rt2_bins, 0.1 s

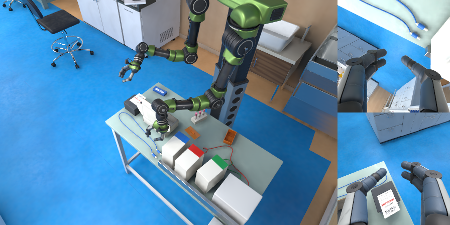R 598 -221 1153, 78 0 -62, 7 -99 9, 30, tips 0 -24 145, 12 23 147, -12 23 146. L 549 240 1056, 45 -15 -88, -55 73 -41, 30, tips 0 24 146, 12 -23 147, -12 -23 147. Base. Camera 738 993 2206, -23 -60 -77, -93 37 0

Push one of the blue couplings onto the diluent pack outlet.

0 128 128 128 128 128 128 195 128 128 128 128 128 128 128 128 128 133 126 118 126 128 142 195 128 128 128 128 128 128 128 128 128 128 128 128
